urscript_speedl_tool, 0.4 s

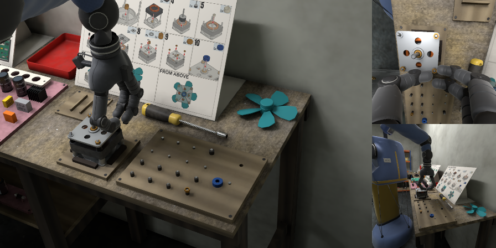R -200 703 917, 0 100 -1, 48 1 88, 3, tips 0 -14 159, 15 15 161, -15 7 157. Camera 766, -5 62 79, 100 7 0

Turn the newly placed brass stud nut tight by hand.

speedl(in_tool([0.004, 0.012, -0.001, 0.00, -0.01, -1.84]), a=5)
rq_move(241)
set_thumb([0.000, 0.000, 0.000])
set_index([0.000, -0.005, -0.002])
set_middle([0.000, 0.013, 0.005])
